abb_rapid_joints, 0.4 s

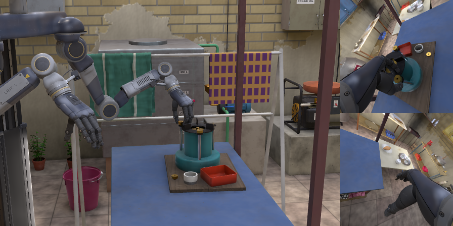R joints 54 57 -66 120 40 -98 40, 462 -204 331, 0 0 -100, 100 0 0, 96, tips 15 -12 123, 21 106 124, 4 106 125, -13 107 122, -28 104 102. L joints 61 32 -10 83 39 -95 -56, 427 496 203, 0 1 -100, -97 25 0, 32, tips 15 -23 124, 24 -70 125, 6 -71 125, -9 -40 66, -22 -39 59. Torso joints 715. Base. Camera 1268 -1162 735, -46 85 -26, 88 48 -1
T_ROB_R: MoveAbsJ [54.2,56.5,-66.0,119.6,39.5,-98.2,40.4], vmax, fine, tool0;
T_ROB_R: g_MoveTo 96.0;
T_ROB_R: Set_thumb [14.9,-12.0,123.1];
T_ROB_R: Set_index [21.1,105.6,124.2];
T_ROB_R: Set_middle [3.9,106.3,125.3];
T_ROB_R: Set_ring [-12.5,106.7,121.6];
T_ROB_R: Set_little [-28.2,104.3,102.2];
T_ROB_L: MoveAbsJ [60.8,32.0,-10.0,82.8,38.7,-95.2,-56.1], vmax, fine, tool0;
T_ROB_L: g_MoveTo 31.9;
T_ROB_L: Set_thumb [14.7,-23.4,124.2];
T_ROB_L: Set_index [23.6,-70.1,125.4];
T_ROB_L: Set_middle [6.1,-70.5,124.9];
T_ROB_L: Set_ring [-9.4,-39.7,65.5];
T_ROB_L: Set_little [-21.7,-39.3,59.3];
Set_torso [714.6];
Set_base [0.0,0.0,0.0];

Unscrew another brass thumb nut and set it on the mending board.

T_ROB_R: MoveAbsJ [54.2,56.5,-66.0,119.7,39.5,-98.2,40.4], vmax, fine, tool0;
T_ROB_L: MoveAbsJ [60.7,47.0,-15.3,59.2,50.1,-109.6,-91.2], vmax, fine, tool0;
T_ROB_L: g_MoveTo 27.7;
T_ROB_L: Set_thumb [15.8,-23.3,124.2];
T_ROB_L: Set_index [23.6,-65.1,125.4];
T_ROB_L: Set_middle [6.0,-66.5,124.9];
T_ROB_L: Set_ring [-9.4,-39.7,65.7];
T_ROB_L: Set_little [-21.6,-39.3,59.3];
Set_base [-0.1,-0.1,0.0];
